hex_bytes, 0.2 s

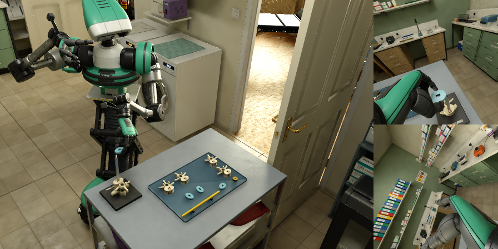R -376 489 1204, 94 -10 -32, -29 24 -93, 96, tips 15 -12 123, 21 106 124, 4 106 125, -13 107 122, -28 104 102. L -255 923 1153, -30 92 -27, -69 0 73, 17, tips 17 -25 124, 15 -68 125, 7 -45 64, -10 -43 56, -22 -42 51. Base. Camera 1190, 3 56 83, 100 -5 0

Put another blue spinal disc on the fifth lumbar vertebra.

8008008008008008000008008008008008008008008008008008008008008008008938008678238027F2FB7800800800800800800800800800800800800800800800800800800
